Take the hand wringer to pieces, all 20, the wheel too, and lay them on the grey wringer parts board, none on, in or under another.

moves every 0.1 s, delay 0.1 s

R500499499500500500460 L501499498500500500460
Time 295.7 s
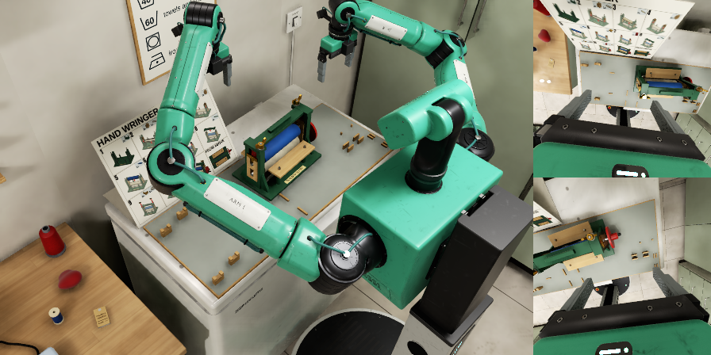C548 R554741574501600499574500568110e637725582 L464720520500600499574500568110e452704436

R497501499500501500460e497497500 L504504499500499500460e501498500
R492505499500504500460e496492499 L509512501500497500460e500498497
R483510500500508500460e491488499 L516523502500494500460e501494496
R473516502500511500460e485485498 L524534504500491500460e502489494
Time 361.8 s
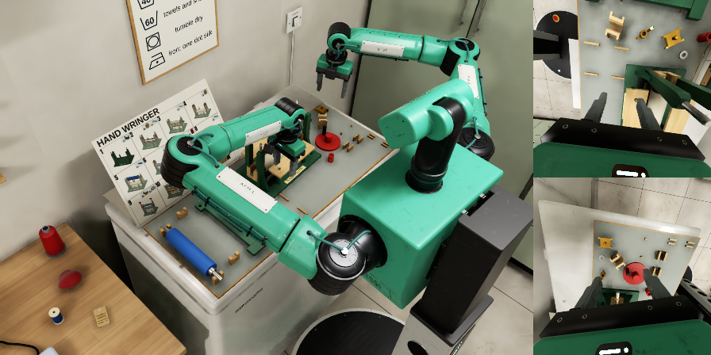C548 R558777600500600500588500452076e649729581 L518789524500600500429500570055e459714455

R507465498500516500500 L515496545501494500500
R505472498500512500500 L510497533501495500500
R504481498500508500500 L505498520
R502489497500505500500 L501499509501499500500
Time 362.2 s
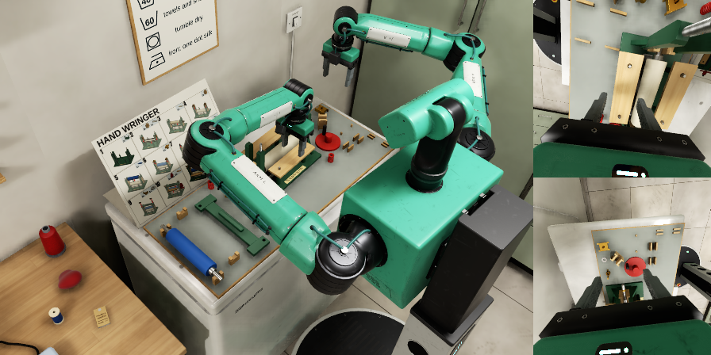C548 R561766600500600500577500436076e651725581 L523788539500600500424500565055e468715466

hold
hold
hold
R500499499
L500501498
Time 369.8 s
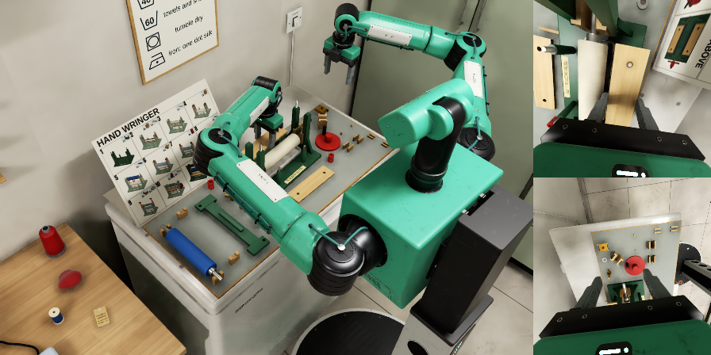C548 R561765600500600500576500435076e651725581 L501801559500600500424500565048e471727472

L500498498500500500490
L500495499500500500490
L500491499
L500485498
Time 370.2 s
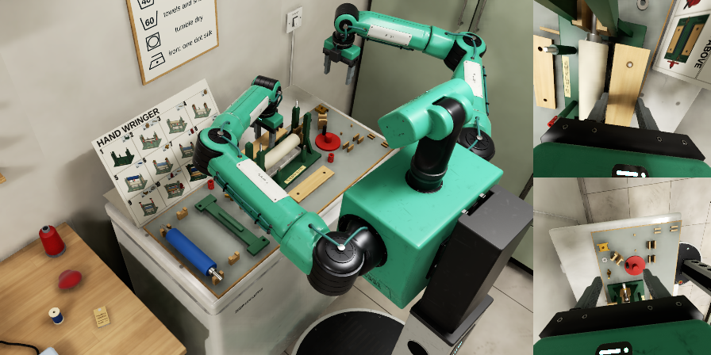C548 R561765600500600499576500435076e651725581 L501800559500600500424500565048e471726472

L500481498
L500484498
L500489498
L500494499
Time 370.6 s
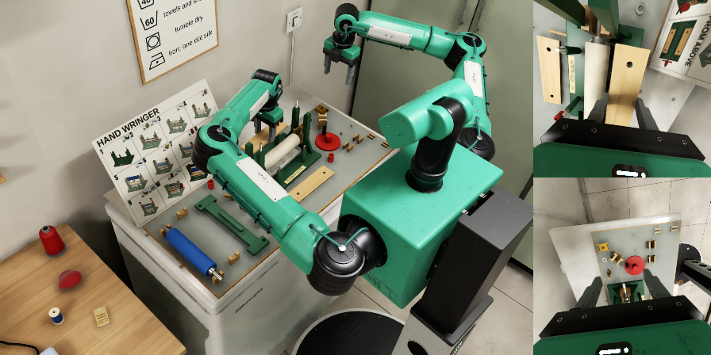C548 R561765600500600500576500435076e651725581 L501794559500600500424500565048e470723471

L500497499
hold
hold
L507499492
L516499485
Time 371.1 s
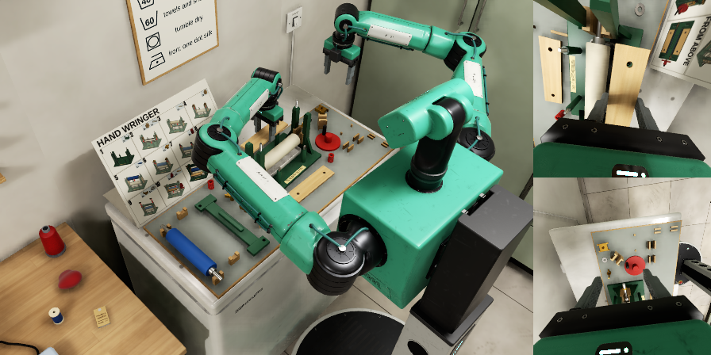C548 R561765600500600499576500435076e651725581 L501793559500600500424500565048e470722471

L527498476
L535499468500501500500
L539500462
L540500461500501499500e497490494
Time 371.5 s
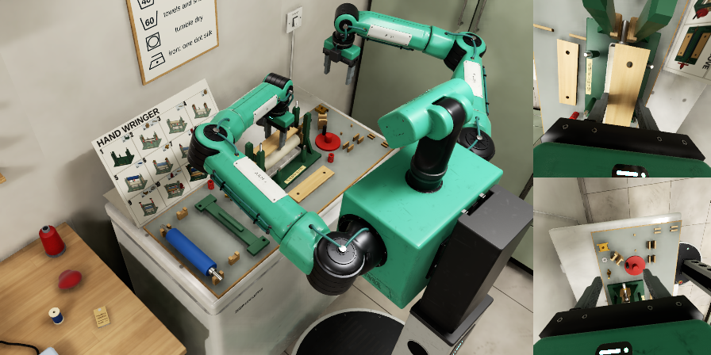C548 R561765600500600499576500435076e651725581 L513793548499600501425499566048e468719467

L538501460499501499500e498491495
L536503458
L532504455499501500500
L527506453500502500500
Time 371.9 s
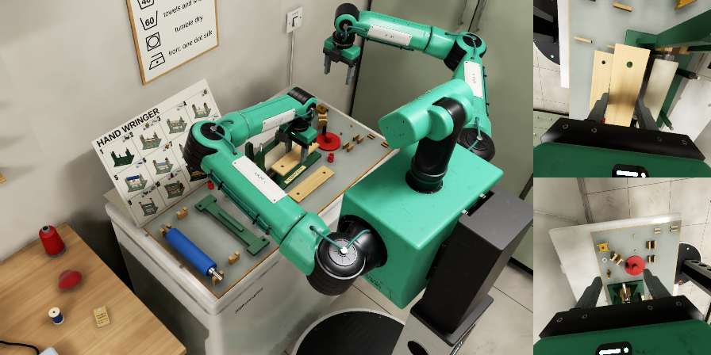C548 R561765600500600499576500435076e651725581 L529794531500600500425500567048e466715465

L518509451
L508512450
L494515452499501499500
L483519454e477506472
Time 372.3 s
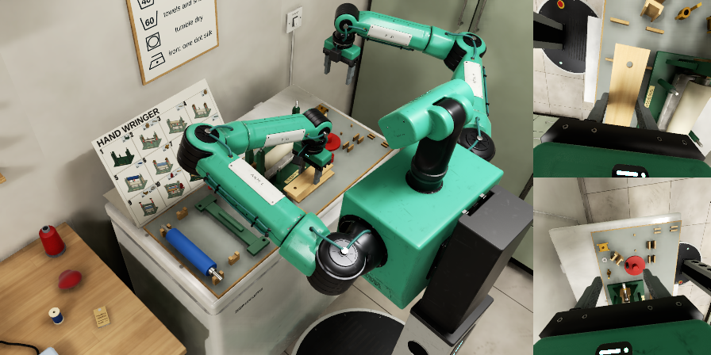C548 R561765600500600499576500435076e651725581 L535799511500600501427499568048e461716459

L477523458500501500500
L478526463500501500500
L484529474
L492529486
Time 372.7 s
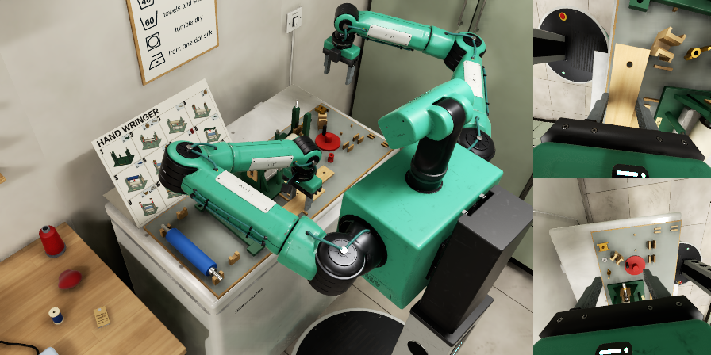C548 R561765600500600500576500435076e651725581 L526809495501600501428500569048e452721448

L497521495
L499511498500501500515
L500504499500501500507
hold
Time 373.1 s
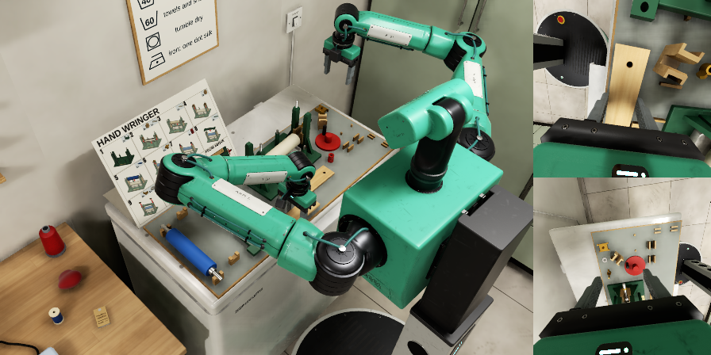C548 R561765600500600499576500435076e651725581 L525817493501600500428501570062e452725448

hold
hold
hold
L500491499
L499481501500500500514
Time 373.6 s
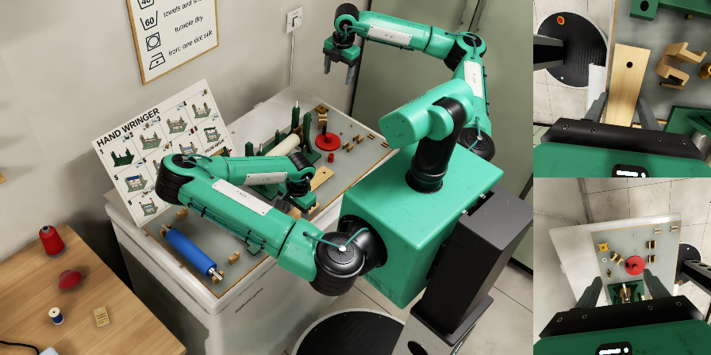C548 R561765600500600499576500435076e651725581 L525817493501600500428501570055e452725448

L497471510501499500500e502481497
L495467520
L492467531500499500500
L490470537500498500500
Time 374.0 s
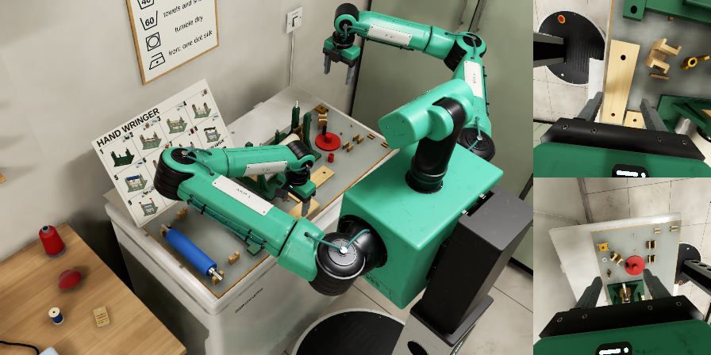C548 R561765600500600500576500435076e651725581 L523805499501600501428500569069e453717447

L489473540
L489475542500499500500
L489478543500499501500
L489480544
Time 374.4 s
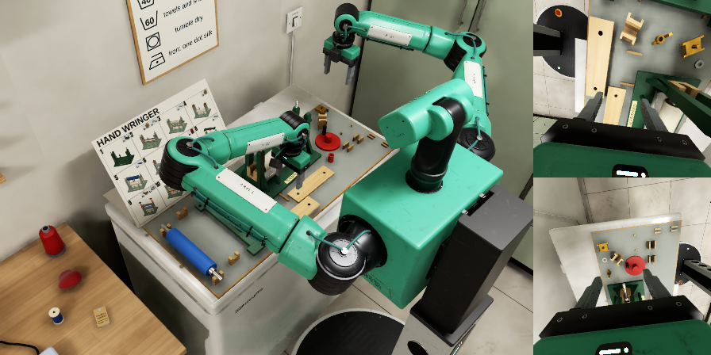C548 R561765600500600500576500435076e651725581 L519794517501600500426501567069e457714453

L488483545501498500500e515498520
L487486545
L488491543
L490494538500499500500
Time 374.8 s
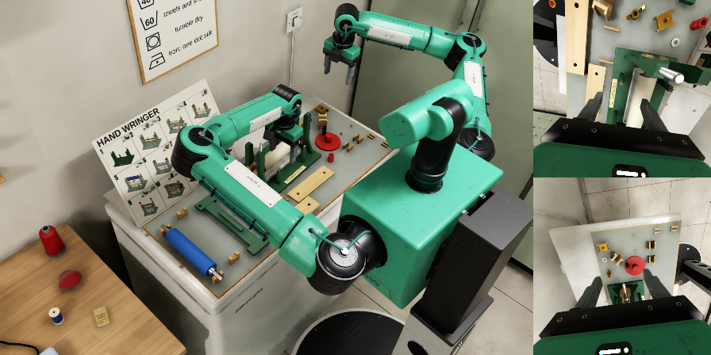C548 R561765600500600500576500435076e651725581 L514788537501600500425500566069e464714462

L493497527
L496498516
L498499506
hold
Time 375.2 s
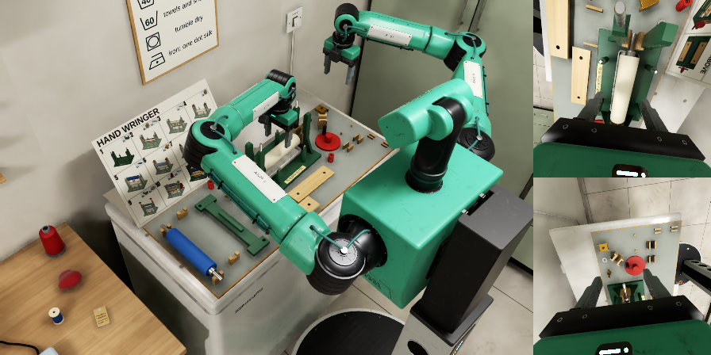C548 R561765600500600499576500435076e651725581 L511787548501600499424501565069e468715466

hold
hold
L500506499
L500513499
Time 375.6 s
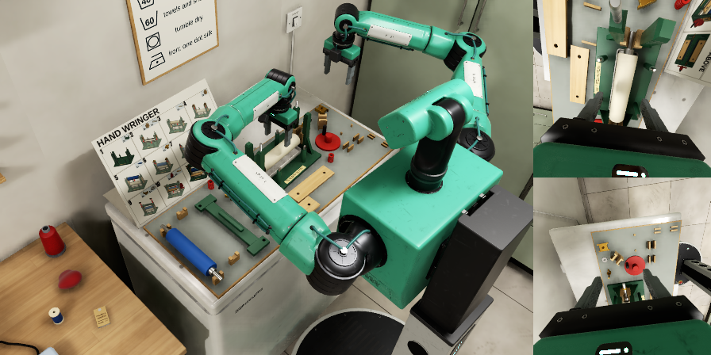C548 R561765600500600500576500435076e651725581 L511788548500600500424500565069e468716466

L500525499
L499532499
L499533498
L500526498
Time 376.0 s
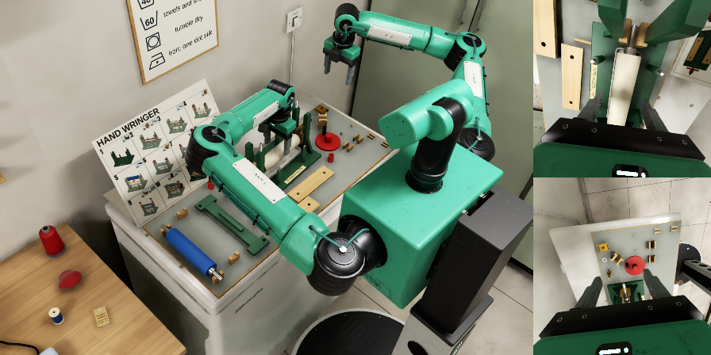C548 R561765600500600499576500435076e651725581 L511800548500600500424500565069e467723468

L501518498
L500510499
L500505499
hold
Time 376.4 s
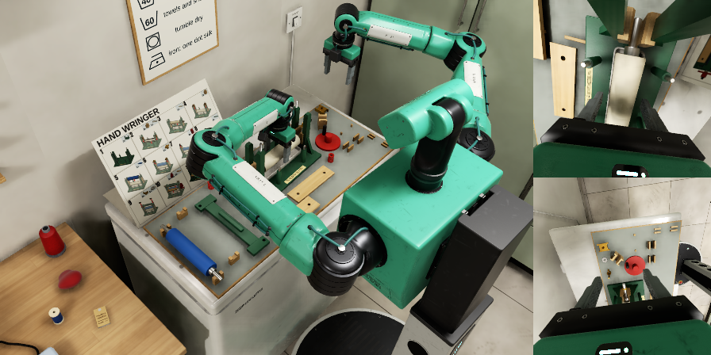C548 R561765600500600500576500435076e651725581 L511806548500600500424500565069e467726469

hold
L500498499501500500460
L500498499501500500460
L500499498500500500460
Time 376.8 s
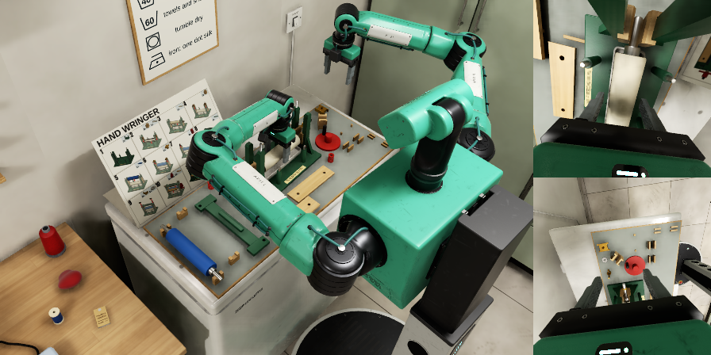C548 R561765600500600500576500435076e651725581 L511806548500600501424500565044e467726468

L500499498500500500460
L500498498500500500490
L500491498500500500490
L500481498500500500490
L500463499e502480498
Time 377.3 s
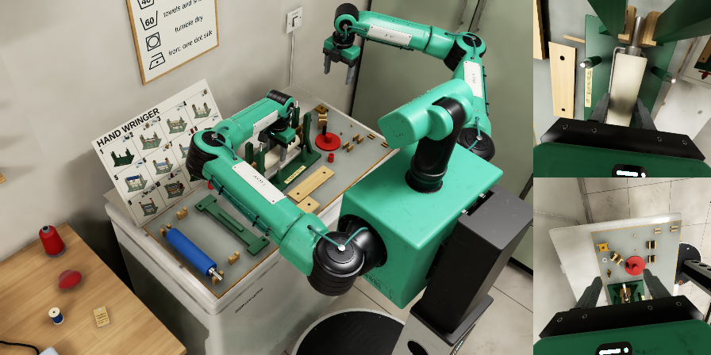C548 R561765600500600499576500435076e651725581 L511804548500600500424500565043e467724468

L500448499e503473497
L500440498e503471495
L500440498e504472495
L500443498
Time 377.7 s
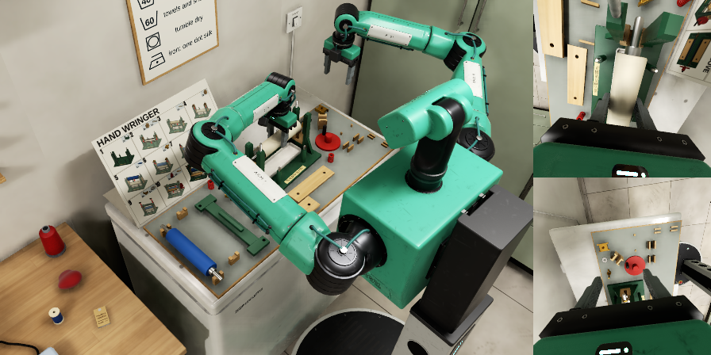C548 R561765600500600499576500435076e651725581 L511784548500600500424500565043e468712465

L500449499
L500462499
L500474499
L500487498
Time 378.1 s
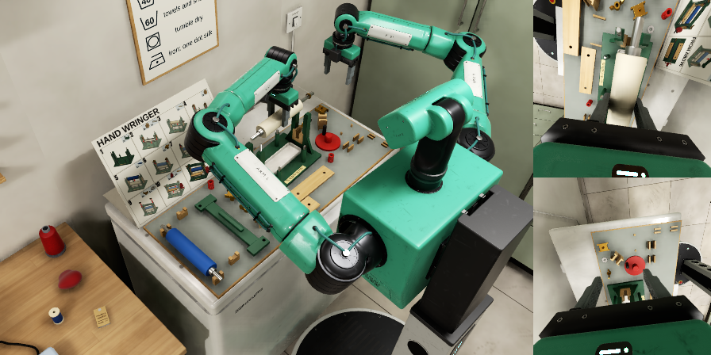C548 R561765600500600500576500435076e651725581 L511766548500600500424500565043e469705464

L500494498
hold
hold
R496499496 L498496489500503500500
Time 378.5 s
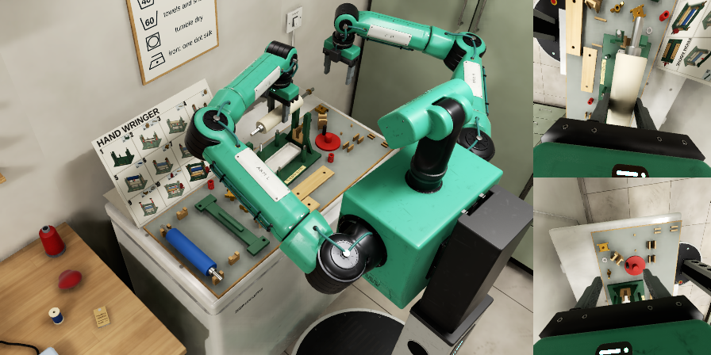C548 R561765600500600499576500435076e651725581 L511764548500600500424500565043e469704464

R491499493 L495495479500508500500
R482499488e481496503 L491493467501513500500
R474499484e475493503 L487494460501517500500
R470499481e471495503 L485495457500518500500
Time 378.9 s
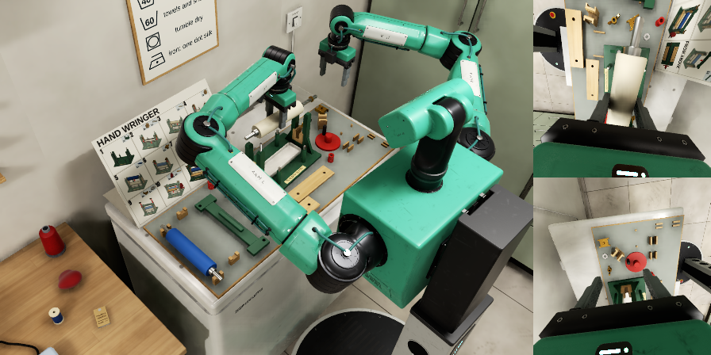C548 R554765597500600499576500435076e645723581 L507763536500600501437499577043e462703454

R469500479 L484497457500518500500
R469502479 L484500458500518500500
R469503478 L482503459500519500500
R470503477 L480506461499519500500e481508465
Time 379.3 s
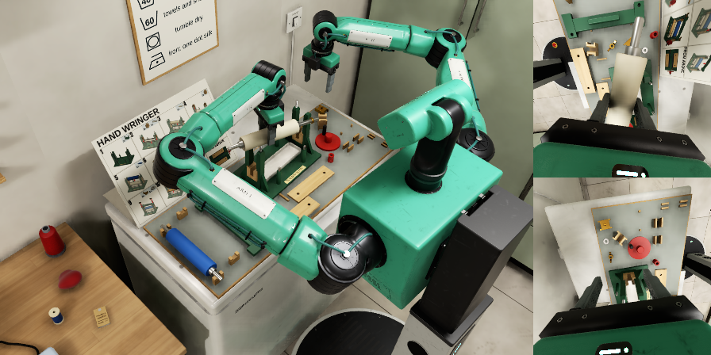C548 R541766588500600499576500435076e633723582 L500764519500600501460499592043e452706439

R471504476 L479508462499518500500e482510464
R472506475 L478512464500518500500e483513463
R473508474 L477515466500518500500e485515464
R476509473 L475517469500518500500
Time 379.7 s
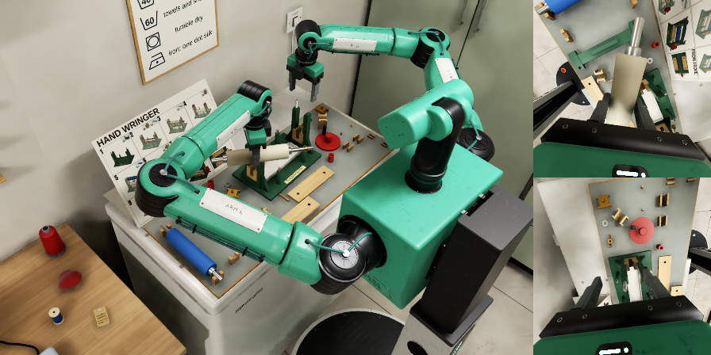C548 R529769578500600500576500435076e621723582 L491769504500600501486499599043e445710423

R479511472 L475519471500518500500
R482513470 L475522474500518500500
R485515469 L474524476500518501500
R487517469 L474525478499518501500
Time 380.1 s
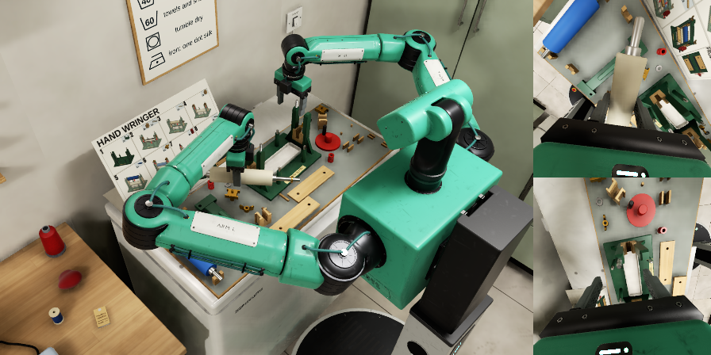C548 R520775566500600500576500435076e612725581 L479779494500600501513499599043e440719408

R489518470 L475525479499518500500
R490520472 L474525479500518500500e497516473
R491522474 L474526479500518500500e498514473
R494521481 L475526480500519500500e499514476
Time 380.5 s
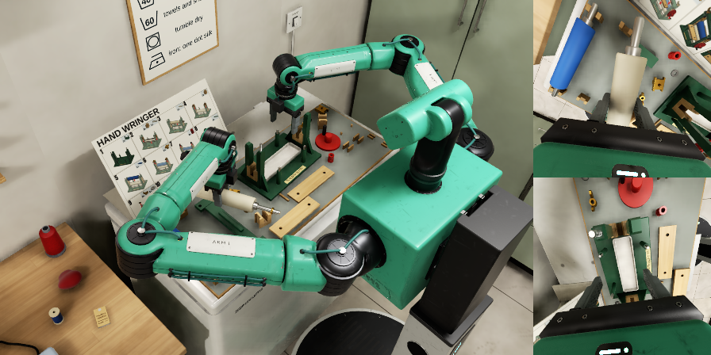C548 R515784555500600500576500435076e605728580 L468791485500600501539499592043e439726396

R496519487 L476528481500518500500e500513478
R499514493 L478530483500518501500
R500508497 L482532485500518501500
R501503499 L490532491500515500500
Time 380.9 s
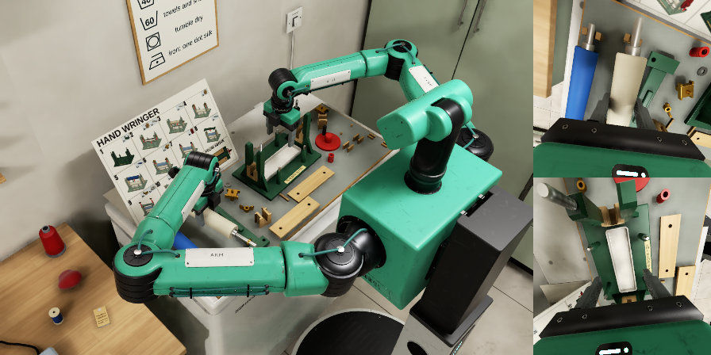C548 R514790551500600500576500435076e603731579 L458805478500600501563499578043e439732388

R502501500 L497530496500510500500
L500520499500505500500
L502511500500501500514
L502503500500500500510
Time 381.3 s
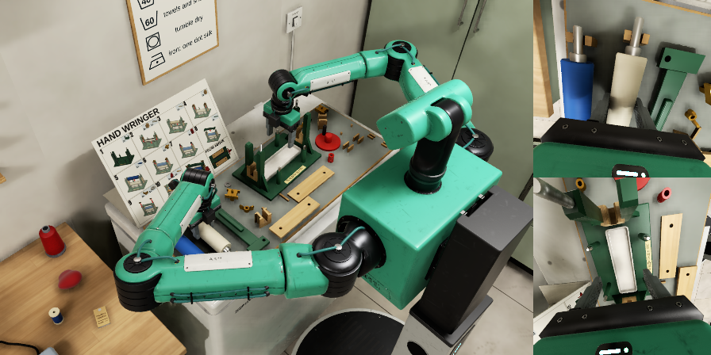C548 R514791551500600500576500435076e603732579 L457815477501600501570499572054e439736388

L501501499500500501500
L501500499
hold
hold
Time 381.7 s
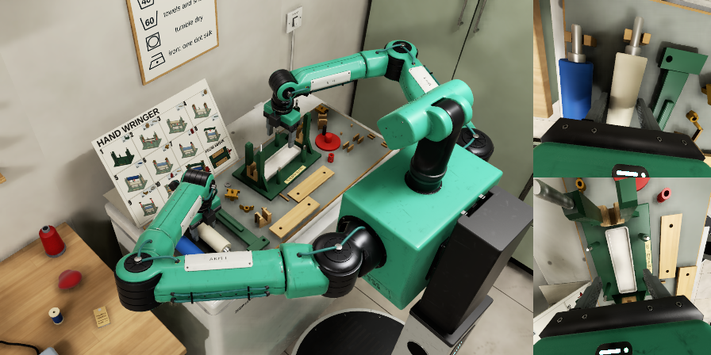C548 R514791551500600500576500435076e603732579 L457816477500600501570499572053e439736388

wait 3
L502498501
R502499500
hold
hold
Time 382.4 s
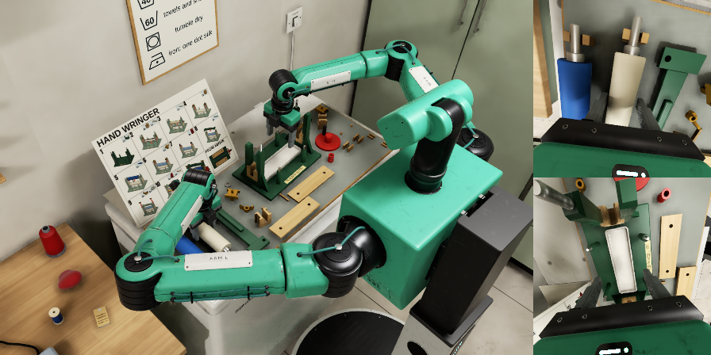C548 R514791551500600500576500435076e603732579 L457815477500600501570499572053e439736388

hold
R501504500 L501492499
R501511500e499503500 L501483499
R502522499 L500469500501499501500
R502530499 L499458500502498502495
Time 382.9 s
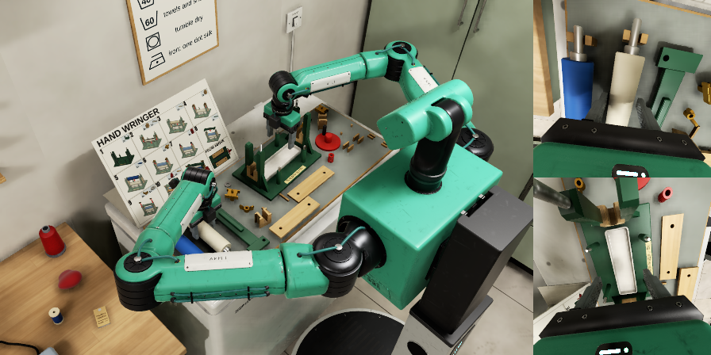C548 R514794551500600500576500435076e603733579 L457811477500600501570499572053e439734387

R502536500 L495453497503497504500
R501535500 L491453496504496505500
R502530500 L489457495505496505500e504486485
R501523499 L490464495504496505500e504485489
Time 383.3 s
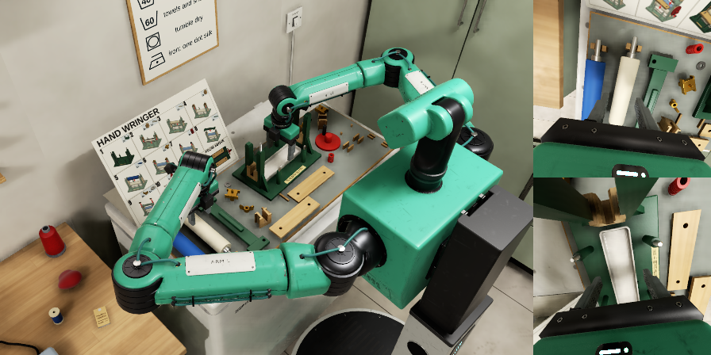C548 R514809551500600500576499435076e602741579 L454792476494600506566499575048e440728380

R501515500 L492474496502497504500e502492493
R501509500 L495483498501498502500e501496497
L498492499501499501500
hold
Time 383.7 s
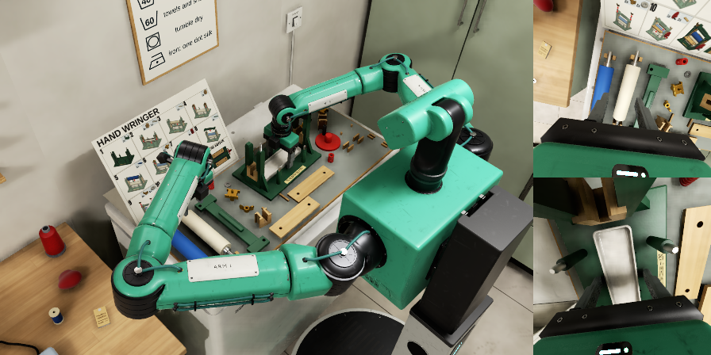C548 R514815551500600500576500435076e602744579 L451783475490599509563499578048e441725377

hold
R502499500500500500460
R501499500500500500460
R501500500500500500460
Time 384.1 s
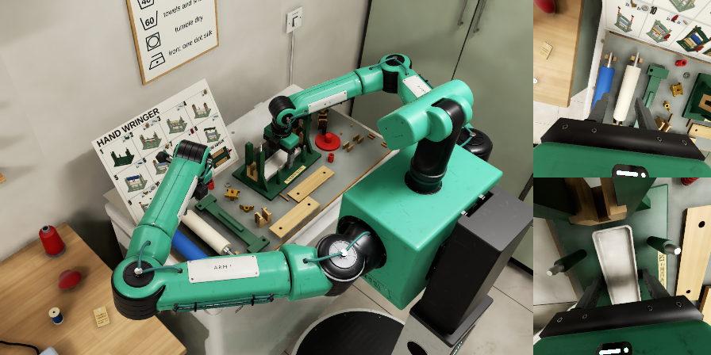C548 R514815551500600500576500435056e602744579 L451782475489599509563499578048e441725377

R501500500500500500490
R501499500500500500490
R501494500500500500490
R501487499
R502474499
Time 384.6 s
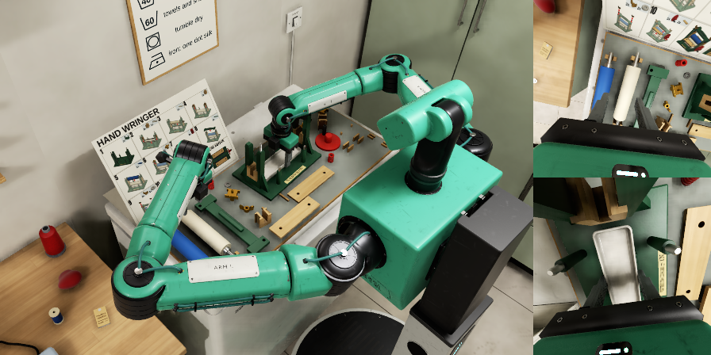C548 R514813551500600500576499435055e602742579 L451783475489599509563499578048e441725377

R502464499e500480501
R501460500
R501464499
R501474500
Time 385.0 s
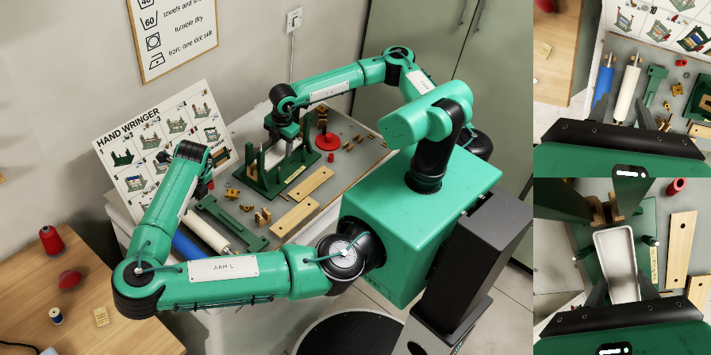C548 R514799551500600500576500435055e603734579 L451782474489599509563499578048e441725377

R501483500
R501492500
R501496500
hold
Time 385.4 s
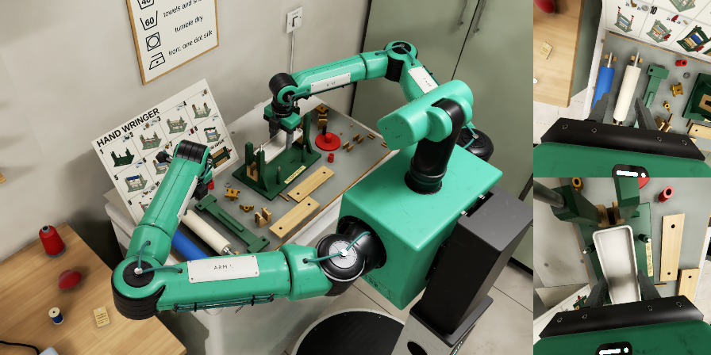C548 R514793551500600500576499435055e603732579 L451782475489599509563499578048e441725377

hold
R509499493
R519500486
R531500479500501500500
R541501473500501500500
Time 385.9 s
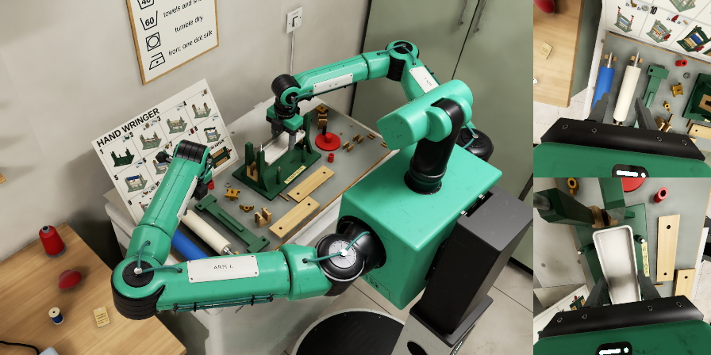C548 R519794548500600500576500435055e607732581 L451783475490599509563499578048e441725377

R548502473500501500500
R551503476e533501506
R553505484499501499500e538499505
R555507491499502499500e544502504
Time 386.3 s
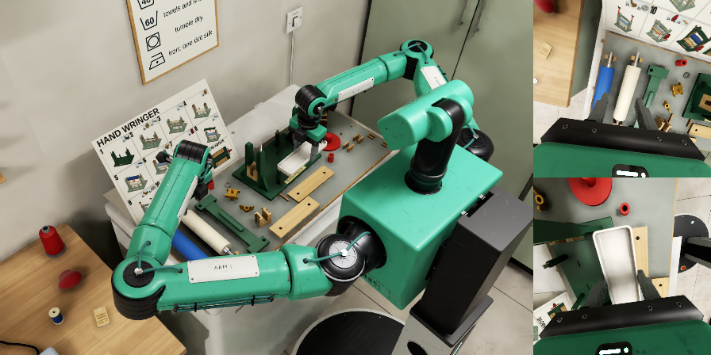C548 R538795537500600500575500434055e621732583 L451782475490599509563499578048e441725377

R555509501
R553510511500501500500
R550513521500501500500
R545513528
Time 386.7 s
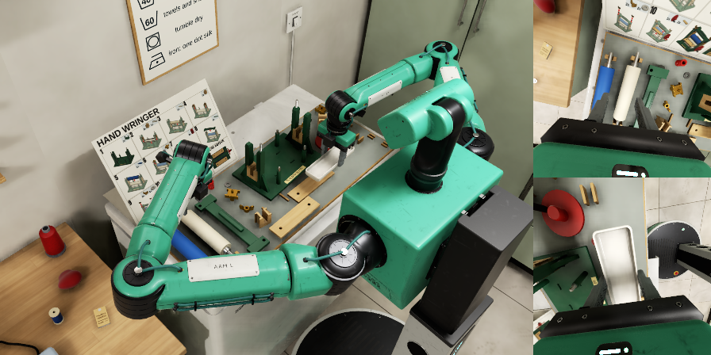C548 R560799539500600500574500433055e645736582 L451782475490599509563499578048e441725377

R543514532500501499500
R541514534
R539518533500502500500
R535521530 L501499499
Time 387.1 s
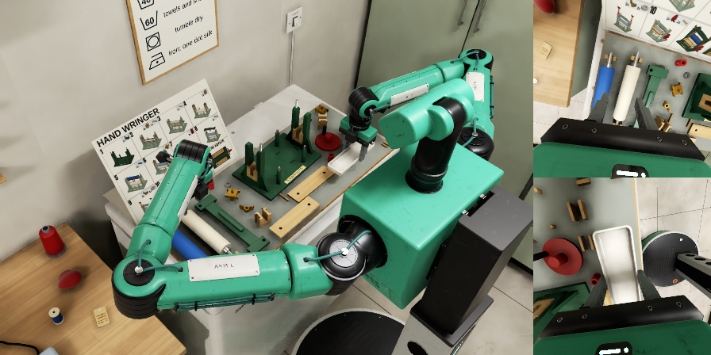C548 R578805552500600499573499432055e670739575 L451782475489599509563499578048e441725377

R525526520
R513527511
R505521504e499503500
R501511500501501500514
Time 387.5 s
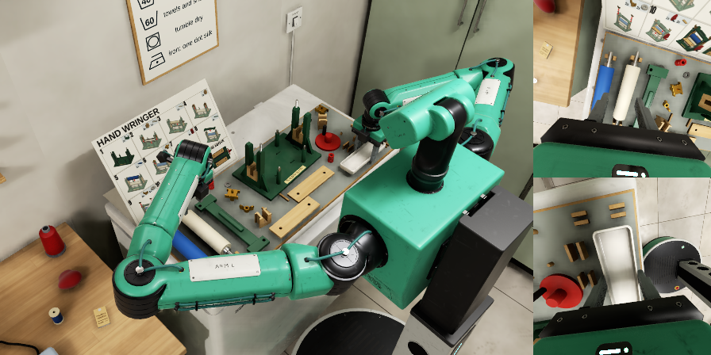C548 R587816560500600499572499431055e677741572 L451782475489599509563499578048e441725377

R500503499501501500510
hold
hold
hold
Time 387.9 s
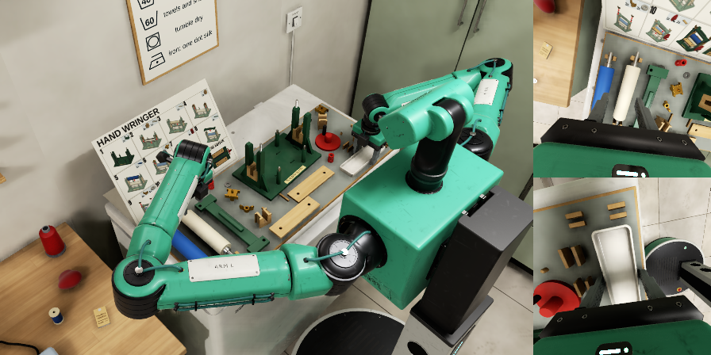C548 R587818560500600500571500430065e676741572 L451782475489599509563499578048e441725377

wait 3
R500500499
hold
hold
R500499499
hold
R501498499
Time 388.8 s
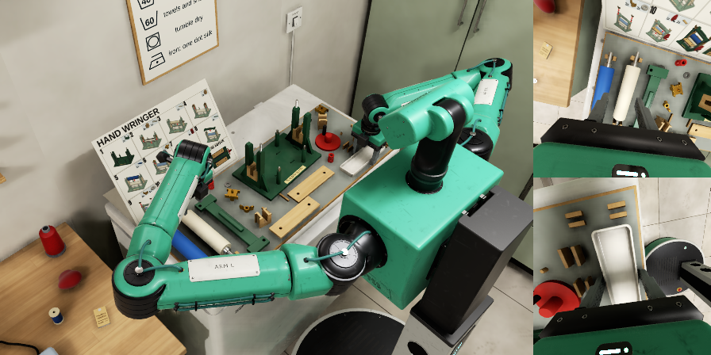C548 R587818560500600500571500430065e676741572 L451782475489599509563499578048e441725377

R501491499 L501496500
R500483499500499500500 L502492501501500502500
R499480500502494498500 L507488504503500503500
R498480500504489496483 L512486507504500504500
